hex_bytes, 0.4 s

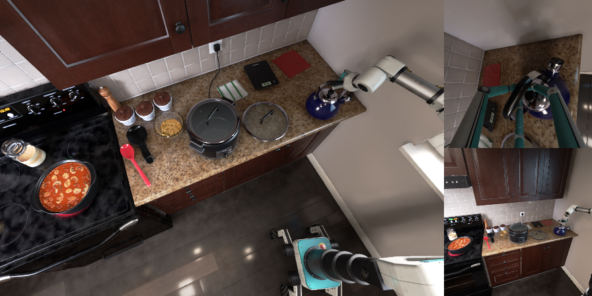R 592 890 779, 7 77 64, -4 64 -76, 2, tips 0 -2 199, 5 9 200, -5 7 200. Base. Camera 1099, -2 91 42, 100 2 0

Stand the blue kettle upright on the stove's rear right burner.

7C374257D7FB82C827D028008F877D6C474774592C74E744800800800
